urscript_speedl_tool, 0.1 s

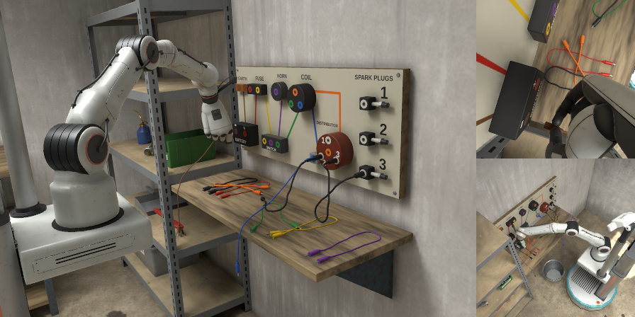R -85 369 1759, -4 62 79, 28 76 -58, 0, tips 22 53 155, 26 78 158, 9 64 89, -14 61 80, -31 59 72. Base. Camera 1315, -2 26 97, 100 7 0

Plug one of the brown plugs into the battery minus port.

speedl(in_tool([0.034, -0.004, 0.018, -0.02, -0.04, -0.02]), a=5)
rq_move(255)
set_thumb([0.000, 0.000, 0.000])
set_index([0.000, 0.000, 0.000])
set_middle([0.000, 0.000, 0.000])
set_ring([0.000, 0.000, 0.000])
set_little([0.000, 0.000, 0.000])
set_base([0.000, 0.000, 0.00])
